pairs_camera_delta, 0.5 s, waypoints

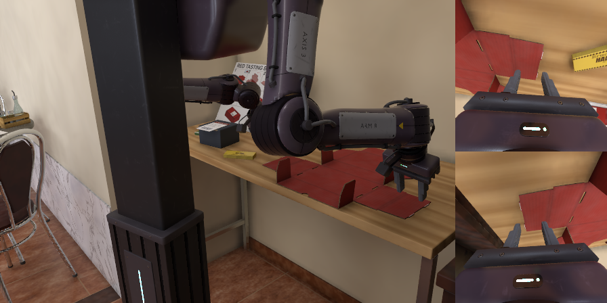R 444 96 934, 31 73 60, -62 -32 71, 44. L 157 -12 1287, 43 77 46, -61 -13 78, 44. Base. Camera 481, -6 -94 -33

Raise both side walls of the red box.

R: position x=-1 y=+38 z=+16 rotation rx=+0.0 ry=+0.3 rz=+0.2 | L: position x=+6 y=+38 z=+14 rotation rx=+0.2 ry=+0.2 rz=+0.4 grip=-1 | base forward=+0 left=+0 turn_left=+0.0
